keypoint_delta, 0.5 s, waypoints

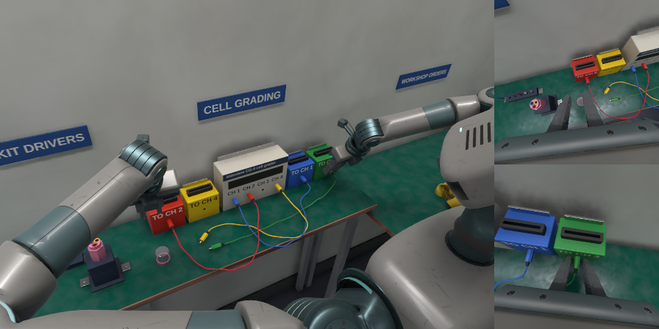R 325 770 986, -22 88 42, 89 0 47, 29. L -221 610 606, -17 88 44, 93 0 37, 29. Camera 820, 2 61 79, 100 -3 0

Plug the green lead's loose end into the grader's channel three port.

R502493494505500501498500497 L500500500
